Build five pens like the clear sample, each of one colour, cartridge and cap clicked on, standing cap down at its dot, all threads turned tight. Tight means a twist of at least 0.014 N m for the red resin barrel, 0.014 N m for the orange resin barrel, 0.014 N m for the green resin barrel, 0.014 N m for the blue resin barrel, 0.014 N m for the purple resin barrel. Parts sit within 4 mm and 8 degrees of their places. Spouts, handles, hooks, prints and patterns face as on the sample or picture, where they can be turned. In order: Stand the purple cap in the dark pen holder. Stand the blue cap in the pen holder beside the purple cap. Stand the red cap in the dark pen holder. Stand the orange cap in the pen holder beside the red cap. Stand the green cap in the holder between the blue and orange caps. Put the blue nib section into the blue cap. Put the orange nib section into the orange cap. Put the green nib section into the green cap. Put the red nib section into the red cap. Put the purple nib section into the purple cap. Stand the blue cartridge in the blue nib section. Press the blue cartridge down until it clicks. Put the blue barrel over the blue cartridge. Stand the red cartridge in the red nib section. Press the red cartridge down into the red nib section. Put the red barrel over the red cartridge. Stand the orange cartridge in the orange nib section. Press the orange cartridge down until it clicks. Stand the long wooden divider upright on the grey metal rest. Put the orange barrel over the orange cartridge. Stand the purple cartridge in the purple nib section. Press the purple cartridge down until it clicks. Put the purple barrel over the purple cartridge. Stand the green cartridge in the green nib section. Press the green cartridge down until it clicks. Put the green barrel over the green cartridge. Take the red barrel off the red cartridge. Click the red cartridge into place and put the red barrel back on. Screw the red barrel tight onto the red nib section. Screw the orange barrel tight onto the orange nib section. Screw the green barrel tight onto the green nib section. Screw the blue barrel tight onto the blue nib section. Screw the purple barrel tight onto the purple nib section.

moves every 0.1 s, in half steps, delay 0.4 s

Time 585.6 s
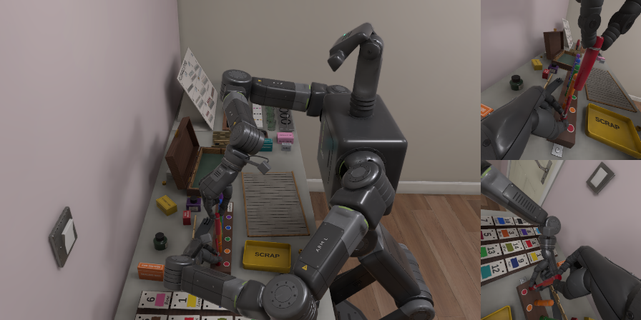C534 R487684463500600500418500443002t515536624i516560625m507545562r490543556l478542551e498633557 L486725462565567536549500413002t515464624i516439625m506455562r490457556l478458551e528674383

Lt500502500i500499500
Li500498500
hold
hold
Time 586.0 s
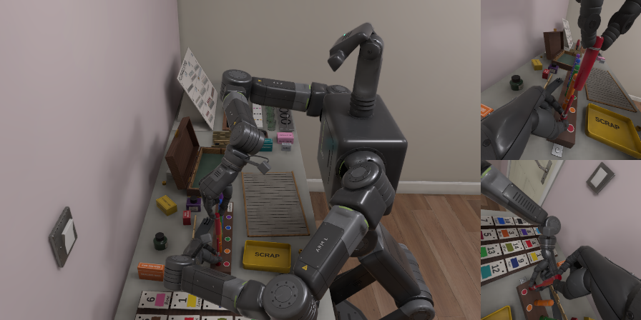C534 R487684463500600500418500443002t515536624i516560625m507545562r490543556l478542551e498633557 L486725462565567536549500413004t515466624i515438625m506455562r490457556l478458551e528674383

Lt500503500m500500502r500501502l500501501
Lm500501507r500502506l501503503
Lt500503500m500501505r500502504l501502506
L501492501m500501508r500503504l501501504
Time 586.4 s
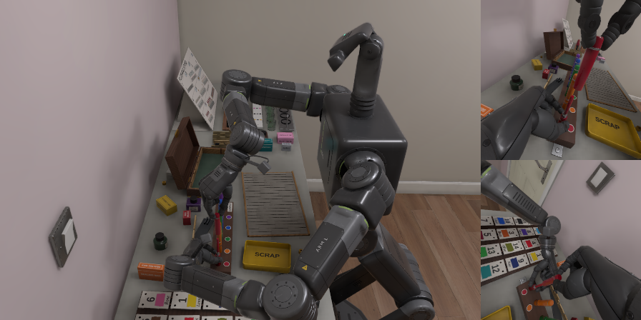C534 R487684463500600500418500443002t515536624i516560625m507545562r490543556l478542551e498633557 L486725462565567536549500413006t515467624i515436625m506455562r490457556l478458551e528674383

L501486501r500501505l500500502
L500472503m500500505l500500502
L499458504
L499450504m500500502r500500502
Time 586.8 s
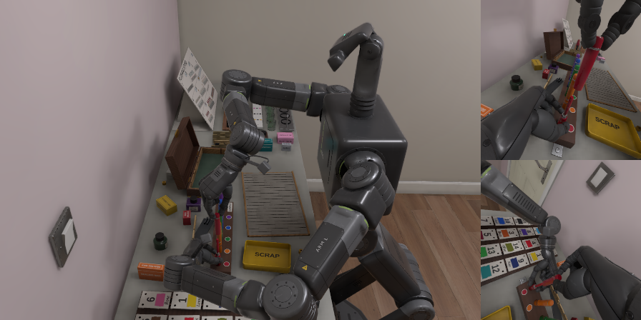C534 R487684463500600500418500443002t515536624i516560625m507545562r490543556l478542551e498633557 L486725462565567536549500413009t515470624i516436625m506456568r490459560l479460555e528674383

L499452504l500500502
L500466503
hold
Rt501510497i502489496
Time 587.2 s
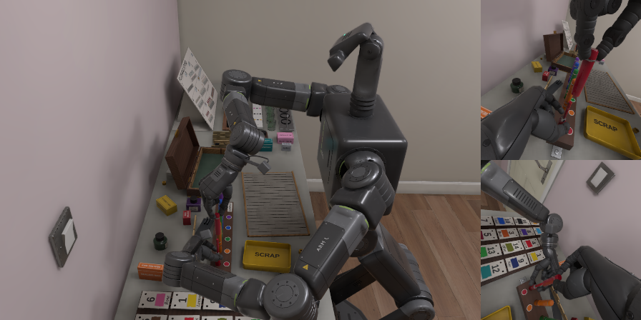C534 R487684463500600500418500443002t515536624i516560625m507545562r490543556l478542551e498633557 L485719462565567536549500413009t515470624i516436625m507457573r490460565l478460557e528672382

Ll501501501
hold
Lt500497500i500502500
L504496501t500495500i500504500
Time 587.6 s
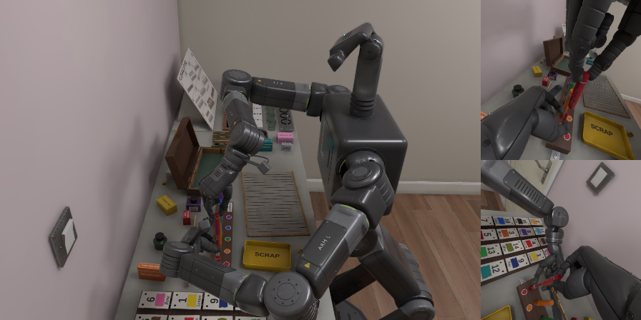C534 R487684463500600500418500443002t515536624i516560625m507545562r490543556l478542551e498633557 L485714462565567536549500413009t515470624i516436625m507457574r490460566l478460559e528670382

Lt500495500
L504498501t500495500i500504500
L504498501t500496500i500504500
Lt500496500i501504500
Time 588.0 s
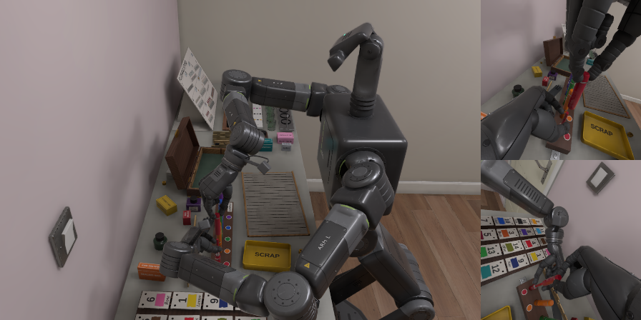C534 R487684463500600500418500443002t515535624i516559625m507545562r490543556l478542551e498633557 L485714462565567536549500413007t515469624i516437625m507457574r490460566l479461560e528670382

Lt500495500i501505500
Lt500495500i501505500
Lt500498499i500502499
Lt501494497i501506497m500500498r500500498l500499498
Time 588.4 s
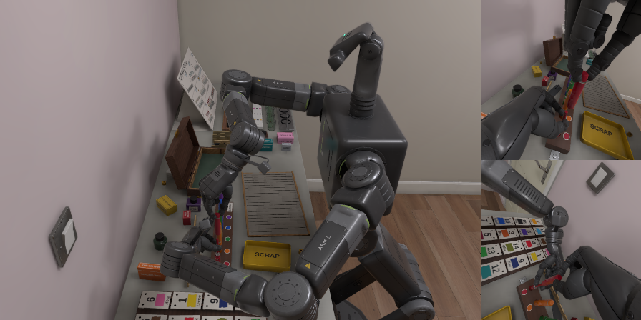C534 R487684463500600500418500443002t515535624i516559625m507545562r490543556l478542551e498633557 L486714462565567536549500413000t515463624i516442625m507457574r490460566l479461560e528670381

Lt501492496i501508496m500500497r500500497l501500497
Lt501491497
Li501508498m500500497r500500497l501500497
Lm500500497r500500497
